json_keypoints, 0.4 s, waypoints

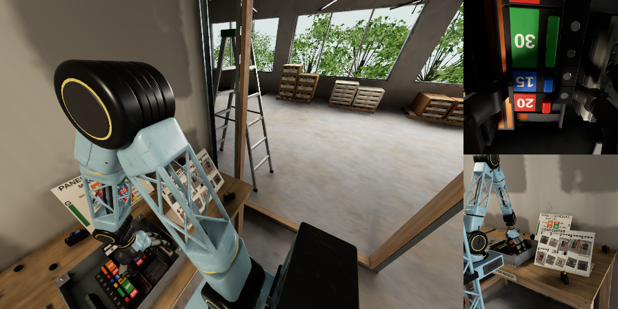R 463 80 83, 0 -4 -100, 1 -100 4, 69, tips 0 -47 176, 30 94 176, 0 45 177, -30 95 176. Base. Camera -15 128 836, 44 -70 -56, -84 -53 0
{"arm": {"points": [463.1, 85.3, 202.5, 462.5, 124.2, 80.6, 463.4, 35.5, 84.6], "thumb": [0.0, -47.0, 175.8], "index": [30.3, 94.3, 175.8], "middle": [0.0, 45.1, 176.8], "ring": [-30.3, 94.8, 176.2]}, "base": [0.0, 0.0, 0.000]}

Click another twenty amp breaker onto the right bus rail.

{"arm": {"points": [464.2, 87.8, 207.8, 463.2, 117.5, 85.7, 464.2, 43.3, 90.3], "thumb": [0.0, -17.9, 169.0], "index": [30.3, 94.1, 175.9], "middle": [0.0, 2.0, 164.8], "ring": [-30.3, 94.5, 176.4]}, "base": [0.1, 0.0, 0.000]}
